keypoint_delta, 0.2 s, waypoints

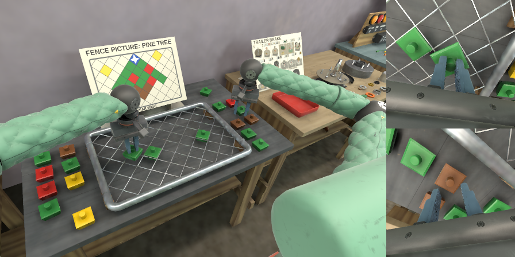R 259 623 857, 0 100 0, -98 0 21, 36. L -174 611 585, 0 100 0, -87 0 -50, 16. Base. Camera 710, 5 65 76, 100 -7 0

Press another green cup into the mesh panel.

R500500499500499501500499501 L500500500514499507486499491 B500500500
